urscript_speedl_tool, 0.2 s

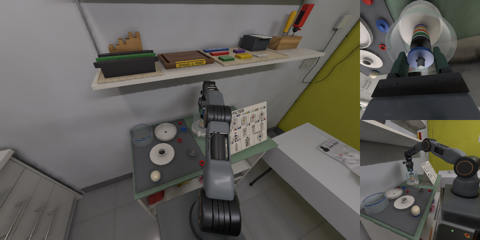R 180 547 692, 0 100 -1, 95 0 33, 57. Base. Camera 744, 0 68 73, 100 0 0

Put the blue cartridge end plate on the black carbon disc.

speedl(in_tool([0.002, 0.001, 0.097, 0.00, 0.00, 0.00]), a=5)
rq_move(130)
set_base([0.000, 0.000, 0.00])
